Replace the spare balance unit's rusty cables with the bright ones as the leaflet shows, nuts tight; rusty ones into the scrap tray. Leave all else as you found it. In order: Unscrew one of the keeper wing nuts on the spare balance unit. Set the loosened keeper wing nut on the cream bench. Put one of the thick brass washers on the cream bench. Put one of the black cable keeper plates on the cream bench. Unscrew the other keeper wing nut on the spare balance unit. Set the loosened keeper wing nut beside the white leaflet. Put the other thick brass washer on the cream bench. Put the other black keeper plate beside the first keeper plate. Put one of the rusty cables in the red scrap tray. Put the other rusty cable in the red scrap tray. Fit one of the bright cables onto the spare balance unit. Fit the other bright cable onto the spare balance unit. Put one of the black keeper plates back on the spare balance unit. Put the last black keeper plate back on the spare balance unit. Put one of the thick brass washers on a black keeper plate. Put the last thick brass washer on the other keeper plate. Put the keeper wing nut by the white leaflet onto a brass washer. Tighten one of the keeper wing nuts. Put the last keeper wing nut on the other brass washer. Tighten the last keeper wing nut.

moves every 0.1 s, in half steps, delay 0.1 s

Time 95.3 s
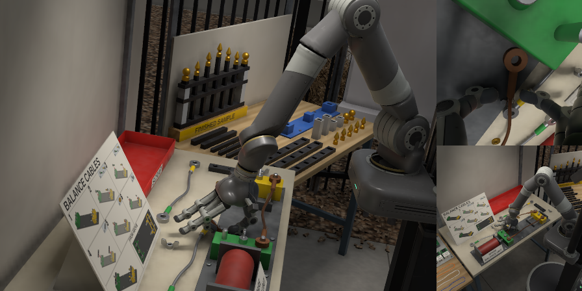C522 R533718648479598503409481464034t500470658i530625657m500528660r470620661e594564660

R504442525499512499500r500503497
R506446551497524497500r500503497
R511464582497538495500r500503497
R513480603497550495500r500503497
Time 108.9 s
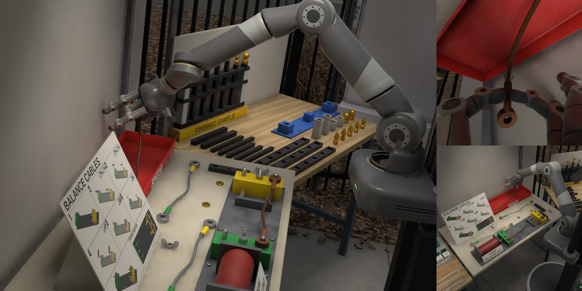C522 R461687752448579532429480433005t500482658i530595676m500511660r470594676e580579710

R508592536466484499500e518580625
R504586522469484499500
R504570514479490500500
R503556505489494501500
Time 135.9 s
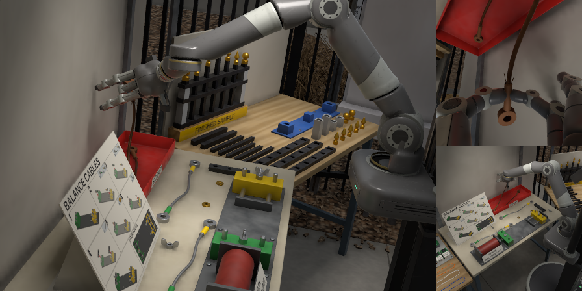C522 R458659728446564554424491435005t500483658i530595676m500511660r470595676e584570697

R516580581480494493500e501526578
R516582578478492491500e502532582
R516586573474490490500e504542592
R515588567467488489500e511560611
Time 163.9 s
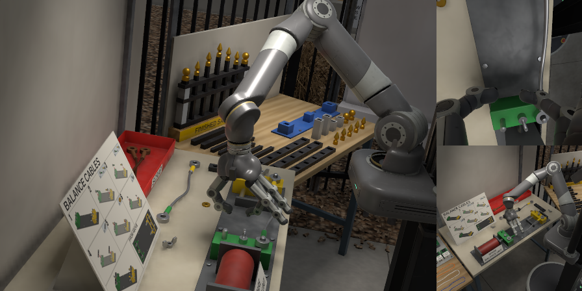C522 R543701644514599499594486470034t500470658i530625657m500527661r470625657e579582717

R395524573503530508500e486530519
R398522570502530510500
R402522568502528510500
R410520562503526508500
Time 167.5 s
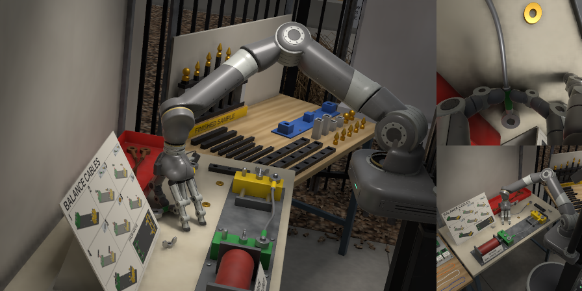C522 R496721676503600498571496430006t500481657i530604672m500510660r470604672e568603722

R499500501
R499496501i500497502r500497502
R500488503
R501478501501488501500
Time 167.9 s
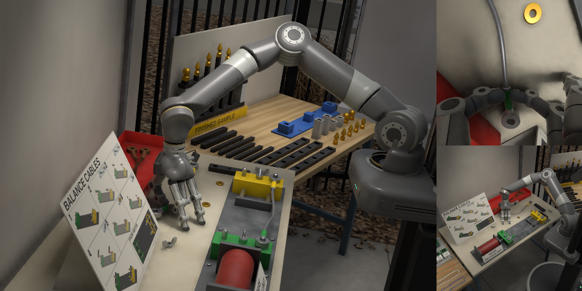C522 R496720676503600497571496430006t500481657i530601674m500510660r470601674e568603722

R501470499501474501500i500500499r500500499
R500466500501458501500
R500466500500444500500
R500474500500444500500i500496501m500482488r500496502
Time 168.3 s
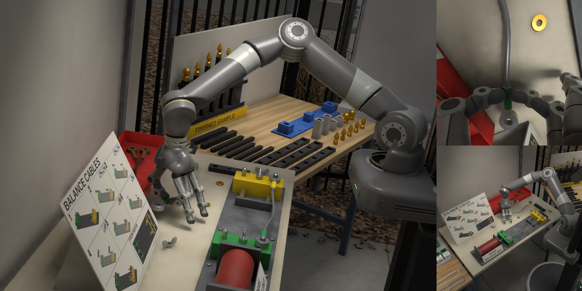C522 R496714676502600499584497445006t500481657i530599674m500510659r470600674e570599722

R499482501500452500500i500495502r500494502e503500505
R500490500500472500500
hold
hold
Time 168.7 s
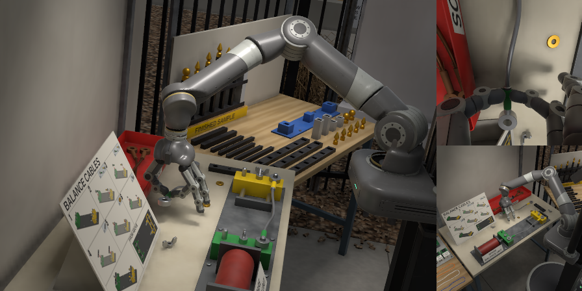C522 R496710676503600499597497476005t500481657i530596675m500510659r470596676e571599723

R510494485501496499500
R525486469501490499500
R538478454504486498500
R548472443504482498500
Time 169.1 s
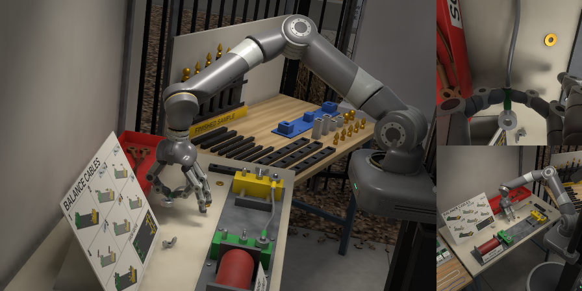C522 R499709673503600500598497481005t500481657i530595676m500510659r470594676e571597722

R554470436504478498500
R558470431505476497500e508470473
R559468430505476497500
R558468431504478498500
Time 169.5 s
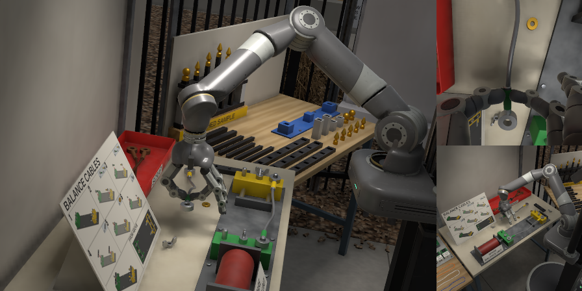C522 R511703659503600504600497498005t500481657i530595676m500510659r470594676e574589716

R559468430504478498500
R557470433505478497500
R549476439504480498500
R541488451504484498500e497492476
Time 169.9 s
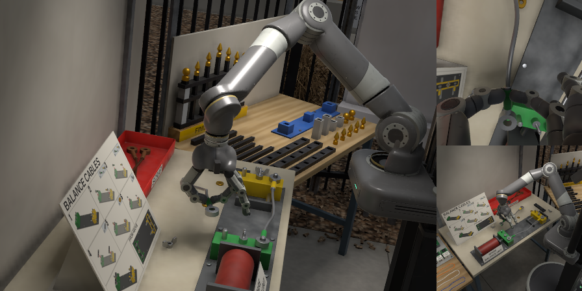C522 R524696644503600508599496515005t500481657i530595676m500510659r470594676e576582708

R527506470501490499500e491504486
R511520488501496499500e490510494
R501514499e493508496
R499504501
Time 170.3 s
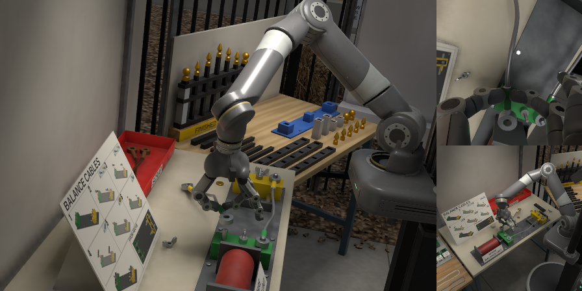C522 R530696637503599510597495523005t500481657i530595676m500510659r470594676e574582704

hold
hold
R500502500501500499500
R501504499504500498500
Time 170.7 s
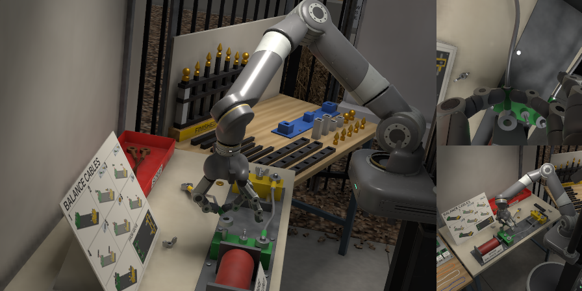C522 R530697637503599510597494523005t500481657i530595676m500510659r470594676e574583704

R500508500
R500512500
R501516501
R500518500
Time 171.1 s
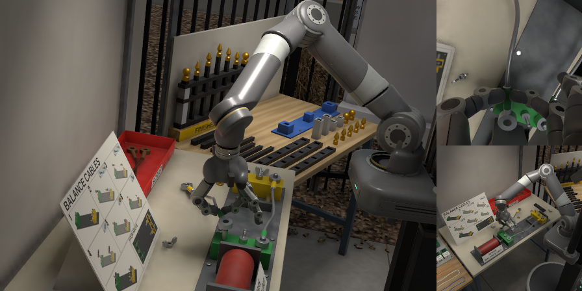C522 R530699637504599512597493523005t500481657i530595676m500510659r470594676e573584703

R500520500
R500520500
R500518500
R499514501
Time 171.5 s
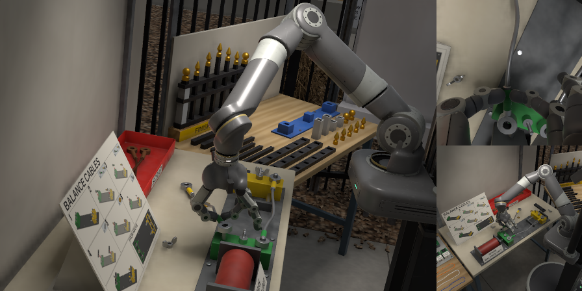C522 R530704636504599512597493523006t500481657i530595676m500510659r470594676e571586702

R499510501
R500506503
hold
hold
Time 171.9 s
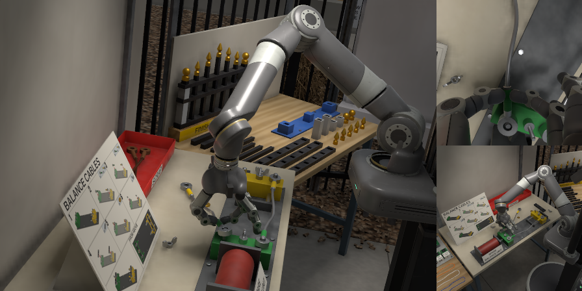C522 R531706636504599512597493523006t500481657i530595676m500511659r470594676e570587702

R497496503
R497490503
R499484501
R499478501
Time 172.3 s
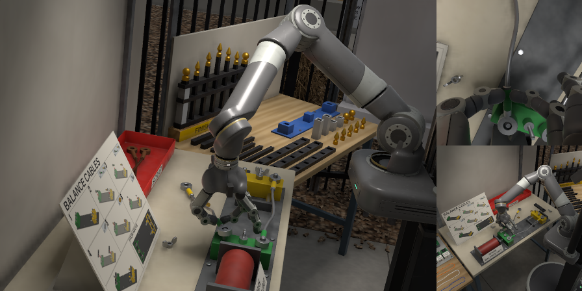C522 R530705636504599512597493523006t500481657i530595676m500510659r470594676e570587702

R499476501
R501476501
R500480500
R500486500
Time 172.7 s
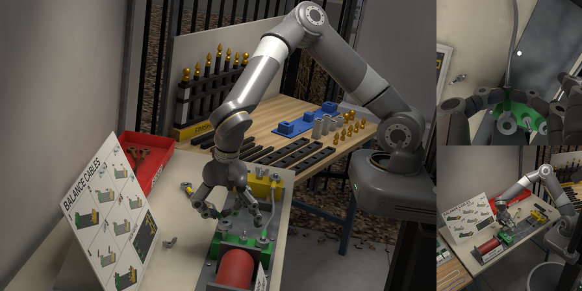C522 R530700637504599512597493523006t500481658i530595676m500510659r470594676e573584702

hold
R500498500
hold
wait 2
R501496499506498508500
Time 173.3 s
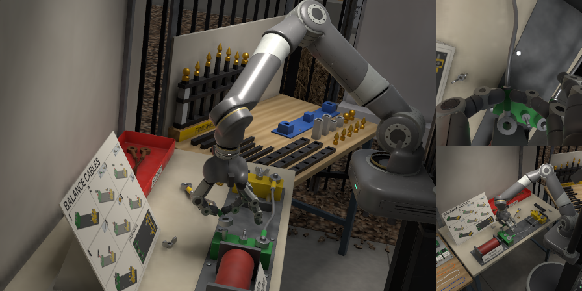C522 R530699637504599512597493523006t500481658i530595676m500510659r470594676e573583702

R503494500510498516500
R504494498508500518500
R503498500508500515500e508486485
R500506500506500511500
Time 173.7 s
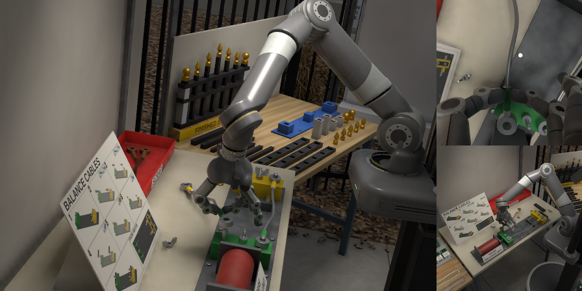C522 R531698637495598517597501523006t500481658i530595676m500510659r470594676e576579699

R501512499505500507500
R503514500
R501518501
R499520501
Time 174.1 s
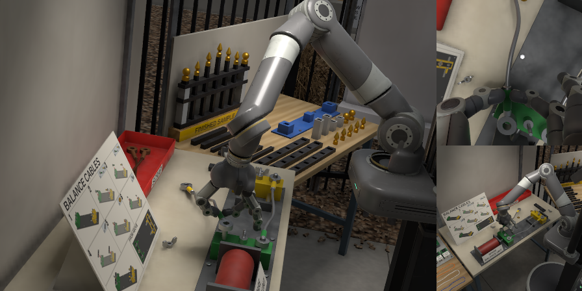C522 R531700637489597520597506524006t500481658i530595676m500510659r470594676e575579697

R500520500
R500518500
R499514501
R499508501
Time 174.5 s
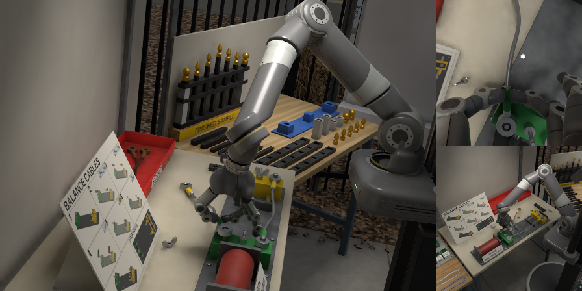C522 R531705637489597520597506524006t500481658i530595676m500510659r470594676e573581696

R499506501
hold
hold
hold
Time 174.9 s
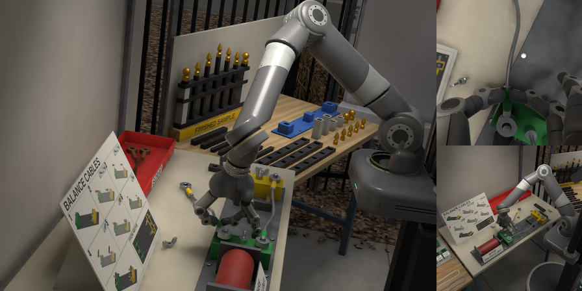C522 R531706636489597520597506524006t500481658i530595676m500510660r470594676e572582696

hold
Rt500506497m500490495
Rt500500501m500499500
Rt500498500m500501500
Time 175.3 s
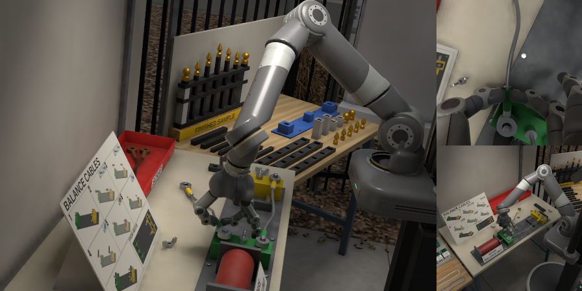C522 R530706636489597520597506524006t500481658i530595676m500510660r470594676e572582696

Rt500497500m500503500
Rt500496499m500505499
Rt500492500i500508496m500511500r500509496
Rt500486500i500519490m500518500r500519490
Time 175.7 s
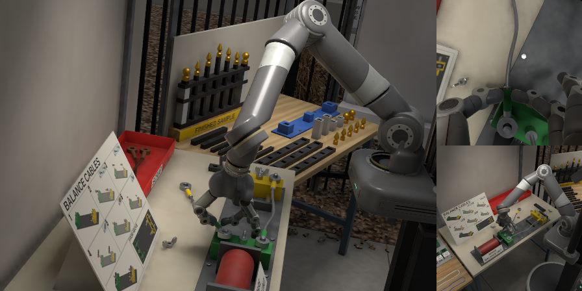C522 R530706637489597520597506524011t500479658i530595676m500513660r470594676e572582696

Rt500485502i500520488m500519501
Rt500489501i500518488r500514492
Ri500512490m500507500r500511492
Rt500498500i500509493r500510492
